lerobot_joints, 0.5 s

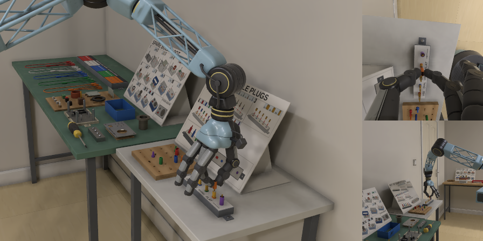R joints -21 62 -53 89 51 59 121, 776 -159 80, -6 -4 -100, -97 -22 7, 4, tips 0 -15 176, 30 97 176, 0 12 178, -30 94 176. Torso joints 527. Camera 367 -1213 676, 26 90 -36, 96 -27 3
{"j1.pos": -21.1, "j2.pos": 62.3, "j3.pos": -53.2, "j4.pos": 88.7, "j5.pos": 51.5, "j6.pos": 59.4, "j7.pos": 121.3, "grip.pos": 3, "thumb_x.pos": 0.0, "thumb_y.pos": -15.4, "thumb_z.pos": 175.7, "index_x.pos": 30.3, "index_y.pos": 97.4, "index_z.pos": 175.6, "middle_x.pos": 0.0, "middle_y.pos": 11.9, "middle_z.pos": 177.6, "ring_x.pos": -30.3, "ring_y.pos": 94.5, "ring_z.pos": 176.1, "t1.pos": 527.0}

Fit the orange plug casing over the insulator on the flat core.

{"j1.pos": -20.8, "j2.pos": 63.1, "j3.pos": -52.4, "j4.pos": 88.7, "j5.pos": 52.0, "j6.pos": 58.5, "j7.pos": 121.1, "grip.pos": 0, "thumb_x.pos": 0.0, "thumb_y.pos": -6.9, "thumb_z.pos": 172.5, "index_x.pos": 30.3, "index_y.pos": 97.1, "index_z.pos": 175.8, "middle_x.pos": 0.0, "middle_y.pos": 0.0, "middle_z.pos": 173.6, "ring_x.pos": -30.3, "ring_y.pos": 94.3, "ring_z.pos": 176.2, "t1.pos": 527.0}
